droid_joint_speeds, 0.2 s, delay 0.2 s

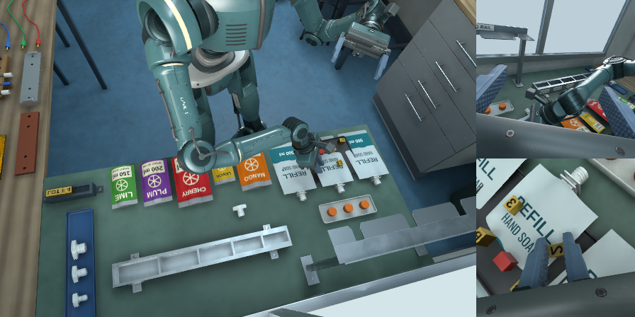R joints 60 23 -89 98 -151 58 57, 501 23 37, 54 32 -78, 51 -86 0, 19. L joints 9 30 11 135 -86 66 -26, 389 138 341, 42 -90 -7, -90 -43 2, 110. Torso joints 434. Base. Camera 572 -488 879, -28 33 -90, 65 76 8

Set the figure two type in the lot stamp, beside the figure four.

[0.26, 0.35, 0.02, 0.42, 0.30, 0.08, -0.06, 1.00, 0.00, 0.00, -0.01, 0.00, -0.01, 0.00, 0.00, 0.00, 0.002, 0.000, 0.000, 0.00]
